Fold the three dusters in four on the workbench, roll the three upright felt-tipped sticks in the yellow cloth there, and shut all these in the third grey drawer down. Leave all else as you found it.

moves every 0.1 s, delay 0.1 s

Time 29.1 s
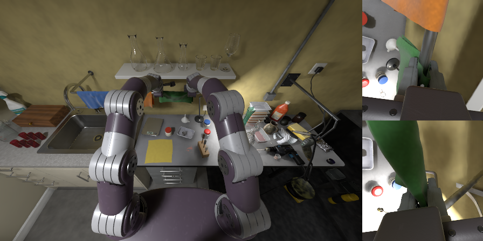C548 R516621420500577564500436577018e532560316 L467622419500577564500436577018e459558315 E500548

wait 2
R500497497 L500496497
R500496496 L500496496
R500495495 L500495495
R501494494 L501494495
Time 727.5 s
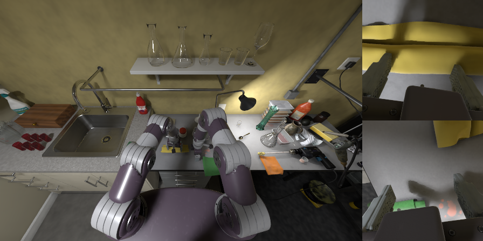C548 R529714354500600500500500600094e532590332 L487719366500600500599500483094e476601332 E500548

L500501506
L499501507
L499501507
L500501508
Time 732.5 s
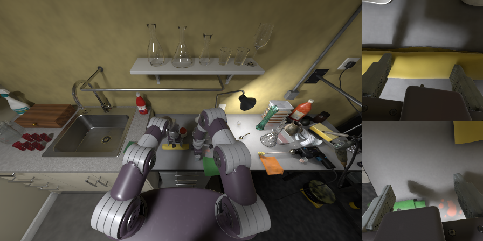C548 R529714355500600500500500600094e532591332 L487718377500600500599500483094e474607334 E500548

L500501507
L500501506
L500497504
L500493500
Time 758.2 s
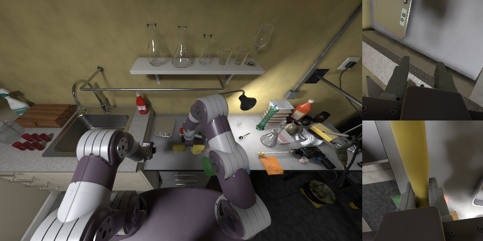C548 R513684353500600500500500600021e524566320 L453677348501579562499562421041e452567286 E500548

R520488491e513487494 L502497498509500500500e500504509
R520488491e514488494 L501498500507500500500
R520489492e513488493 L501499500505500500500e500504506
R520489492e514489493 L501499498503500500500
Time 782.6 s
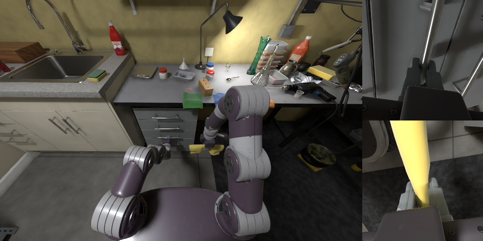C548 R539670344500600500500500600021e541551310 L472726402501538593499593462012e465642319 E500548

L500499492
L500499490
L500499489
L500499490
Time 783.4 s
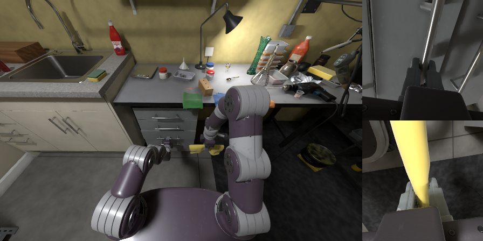C548 R539670344500600500500500600021e541551310 L472726400501538593500593462012e465641318 E500548

L500499492
L500499488
L500499483
L500499481
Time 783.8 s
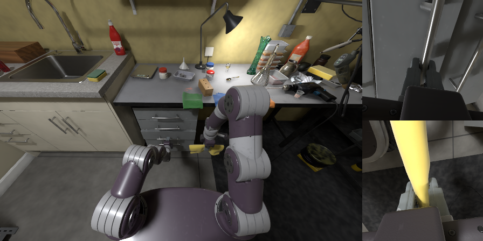C548 R539670344500600500500500600021e541551310 L472726397501538593500593462012e466641318 E500548

L500499480499500500500
L500499479
L500499478
L500499477499500500500
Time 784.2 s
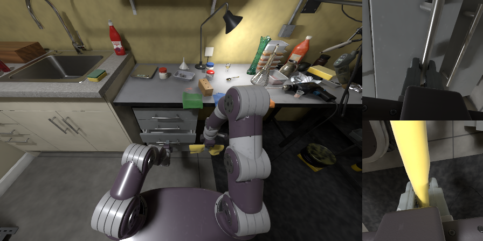C548 R539670344500600500500500600021e541551310 L472726389500538592500592462012e467638316 E500548

L500499477e501495492
Re500499503 L500499478499501500500e501496491
L501499478498501500500
L501499476
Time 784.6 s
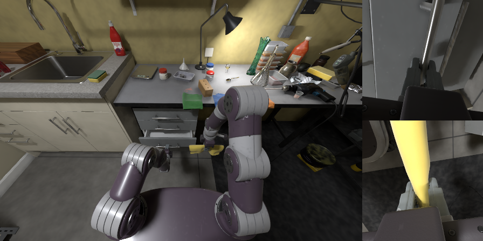C548 R539671344500600500500500600021e541552311 L472728379500539592500592461012e468637313 E500548

L501500477498500500500
L501500478
L501500478498501500500
L501500476
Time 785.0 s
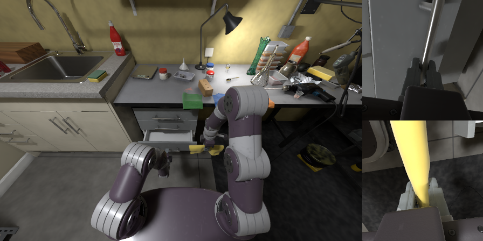C548 R539671344500600500500500600021e541552311 L471727369500541591500591459012e469635310 E500548

L501500476498500499500
R500499499 L501500477497500500500
L501500477497501500500
L502500477
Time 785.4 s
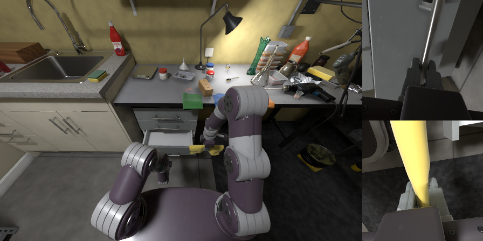C548 R539671344500600500500500600021e541552311 L471727359500544590500590456012e471633307 E500548

L502500478498501499500
L502500481
L502500485498501499500
L502500489
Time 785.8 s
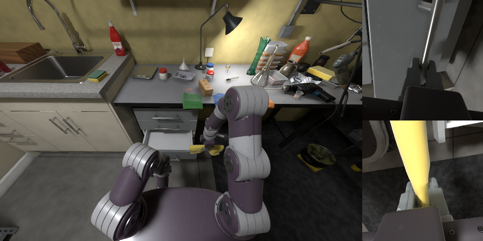C548 R539671344500600500500500600021e541552311 L471727350500545589499589455012e474633304 E500548

L502500494
hold
hold
L502500499499501499506
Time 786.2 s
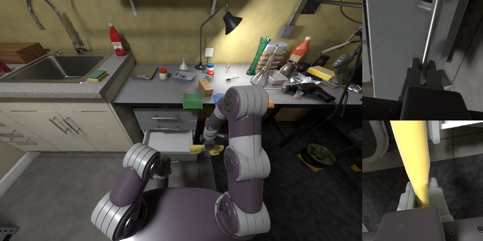C548 R539671344500600500500500600021e541552311 L471728348500546589499589454012e475632303 E500548

Le504501507
Le508503515
Le511505520
Le512505521
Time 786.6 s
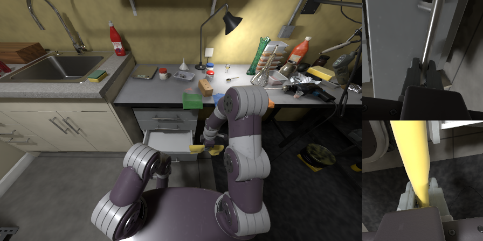C548 R539671344500600500500500600021e541552311 L471728348500547588499588453012e475632304 E500548

Le512506522
Le513506523
Le513506523
Le513506523
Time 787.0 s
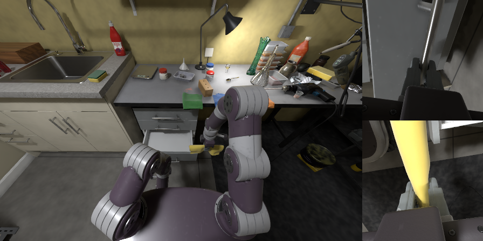C548 R539671344500600500500500600021e541552311 L471728348500547588499588453012e475632304 E500548

Re500501500 L502500498e529516552
Re500501500 L502500495e532518555
L502501491497501499500
L501501488496501499500
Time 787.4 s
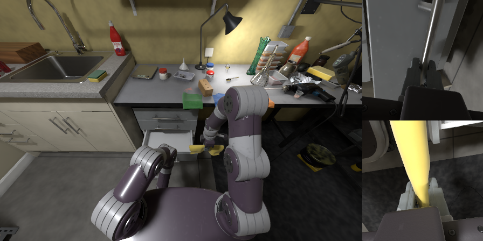C548 R539671344500600500500500600021e541552311 L471727347500547588499588453012e481635315 E500548

L501501486497501499500
L501501484497500500500
L500501483496500500500
L500501483495501500500
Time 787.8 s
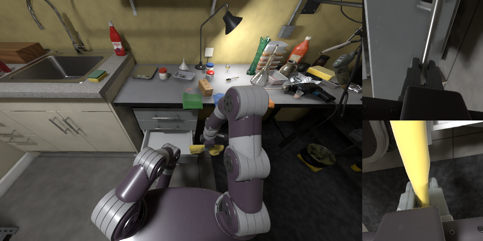C548 R539671344500600500500500600021e541552311 L471727341500551586499586449012e485636316 E500548

L500502484495501499500
L500502483496500499500
L500502483496500500500
L500502482495500500500
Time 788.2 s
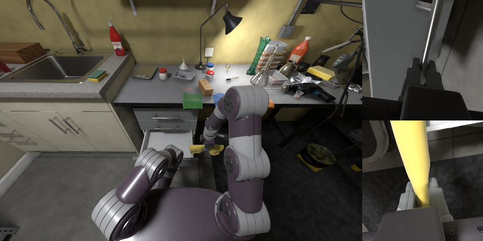C548 R539671344500600500500500600021e541552311 L471728334500555583499583445012e489636314 E500548

L500502483494500499500
L500502483494500499500
L500503483495501499500
L500503482495501499500
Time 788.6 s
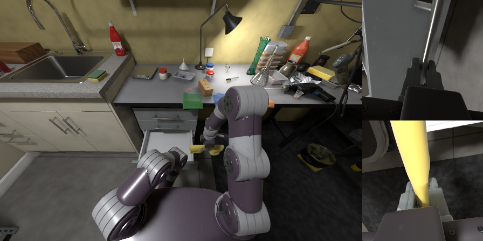C548 R539671344500600500500500600021e541552311 L470728328500560580499580440012e493635310 E500548

L500503483495500500500
L500503484495500500500
L500503487495500500500
L500503490496500499500
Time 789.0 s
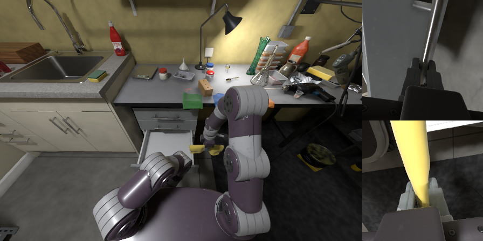C548 R539671344500600500500500600021e541552311 L470728322500564577499577436012e498635305 E500548

L500503493
L500503496498500499500
hold
hold
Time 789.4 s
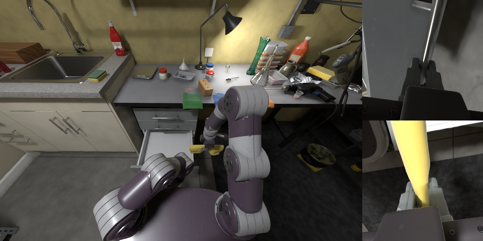C548 R539671344500600500500500600021e541552311 L470728320500566575499575434012e500634303 E500548

hold
hold
hold
L500503498499500499520
hold
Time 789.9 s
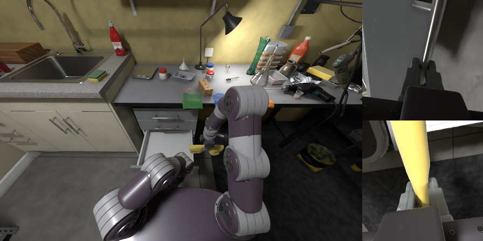C548 R539671344500600500500500600021e541552311 L470728320500566575499575434012e500634303 E500548

hold
L501500500499500500500
L500499500498500500500
L500500499496500500500
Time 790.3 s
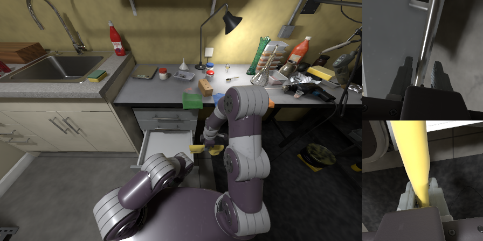C548 R539671344500600500500500600021e541552311 L470729319501567575499575433032e500634303 E500548

L500500498493500500500
L500499497490500500500
L500498496488500500500
L500496495486500500500
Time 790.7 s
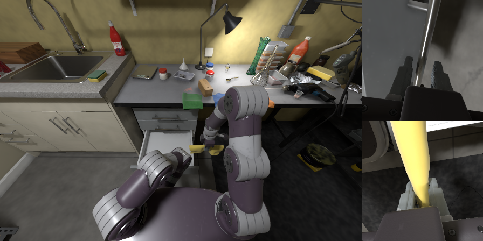C548 R539671344500600500500500600021e541552311 L470729319500574568499568426032e497630308 E500548

L500493493485500500500
L500489492485500499500
L499485492485500499500
L499481494486500500500
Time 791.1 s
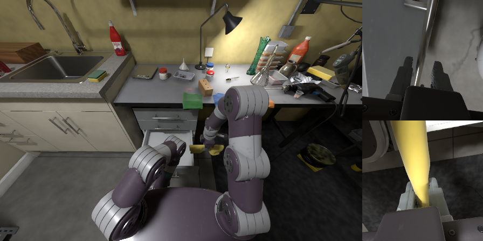C548 R539671344500600500500500600021e541552311 L470726316501587550499550413032e491617317 E500548

L498477496488500500503
L496472499489500500500
L494470502489500500500
L493472503490500500500
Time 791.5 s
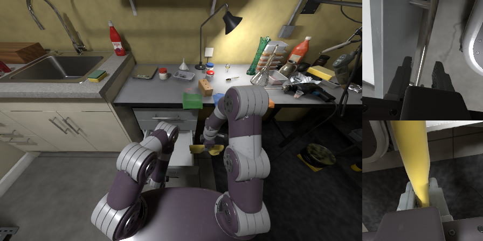C548 R539671344500600500500500600021e541552311 L469716314501594533499533406035e482599322 E500548

L490476505494500500503
L488479510
L486482515502500501500
L483483519504500501500
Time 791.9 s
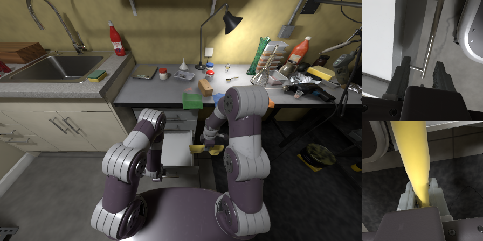C548 R539671344500600500500500600021e541552311 L465705317501597524499524403038e471583323 E500548

L481484522504499500504
L480486524503499500500
L480490524503500501500
L480493524504500501500
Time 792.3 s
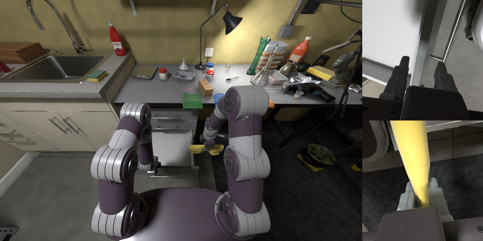C548 R539671344500600500500500600021e541552311 L458698326501596529499529404042e458575323 E500548

L480495523506500500503
L480497522508500500500
L480498522509500500500
L480498522509500500500
